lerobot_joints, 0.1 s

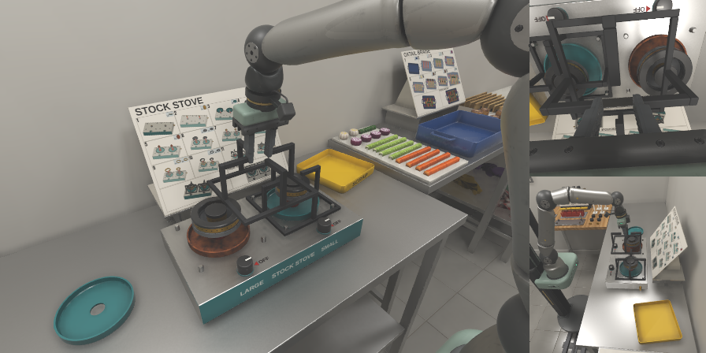R joints -16 15 -2 88 -2 67 14, 560 120 284, 17 0 -99, -1 100 0, 39. Torso joints 495. Camera 63 417 569, 73 -46 -51, -54 -84 -2
{"j1.pos": -15.6, "j2.pos": 15.4, "j3.pos": -2.1, "j4.pos": 88.2, "j5.pos": -1.9, "j6.pos": 66.9, "j7.pos": 13.8, "grip.pos": 36, "t1.pos": 495.2}

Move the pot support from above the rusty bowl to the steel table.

{"j1.pos": -11.5, "j2.pos": 11.7, "j3.pos": -3.7, "j4.pos": 92.5, "j5.pos": -1.0, "j6.pos": 66.2, "j7.pos": 8.2, "grip.pos": 39, "t1.pos": 495.6}
